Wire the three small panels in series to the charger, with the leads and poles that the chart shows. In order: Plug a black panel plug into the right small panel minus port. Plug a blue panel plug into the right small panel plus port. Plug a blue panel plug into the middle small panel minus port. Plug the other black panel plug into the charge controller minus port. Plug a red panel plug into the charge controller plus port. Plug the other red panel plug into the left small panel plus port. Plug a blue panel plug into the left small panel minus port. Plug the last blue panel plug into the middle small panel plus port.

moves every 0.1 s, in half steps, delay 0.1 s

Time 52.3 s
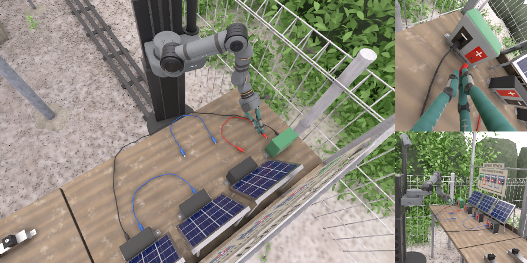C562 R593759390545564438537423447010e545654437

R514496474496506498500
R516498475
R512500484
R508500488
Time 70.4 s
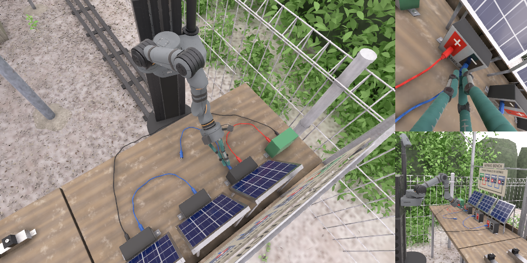C562 R545759346545563437536422449010e500656403

R518498478
R512498487497498497500
R503500495500498500500
R500500500
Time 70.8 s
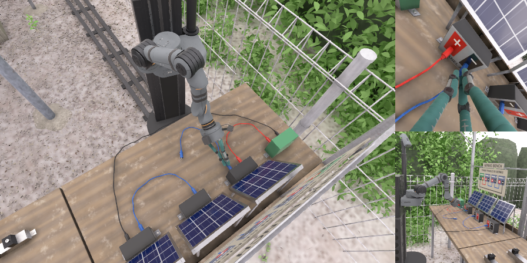C562 R545759346546563437537422449010e499656403

R497500503500500500500
hold
hold
R498502504501500501517
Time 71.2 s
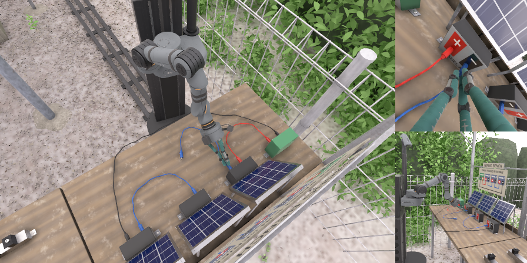C562 R545759346546563437537422449010e499655403

hold
R497500503
hold
hold
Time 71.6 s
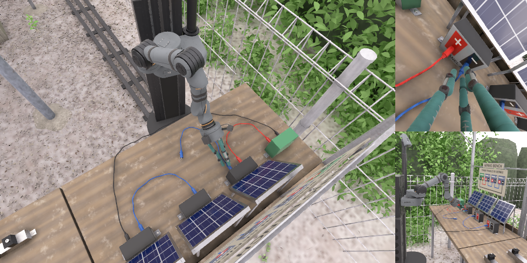C562 R545759346545564438537423448027e499655403

hold
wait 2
R485474516500502500500
R464450535500504500500
R438456544500506500500
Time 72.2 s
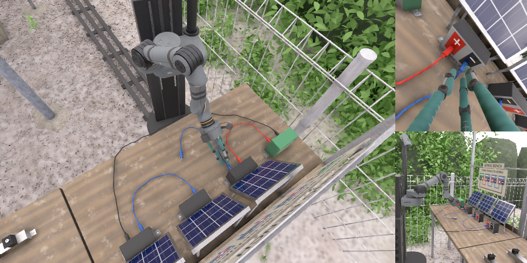C562 R543755348545564437537423448027e498653405

R414476544500506500500
R403494541500506500500
R398502542501508501500
R398504542501508501500
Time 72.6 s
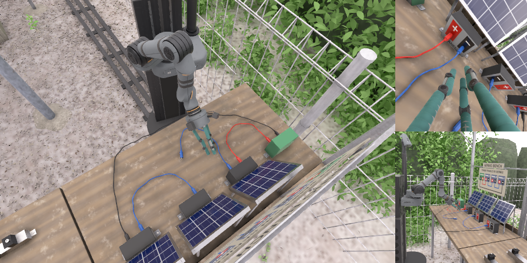C562 R524750358542564435534423446027e488645412

R398504542501508501500
R398506542500508500500
R401510539500506500500
R416522535501506501500
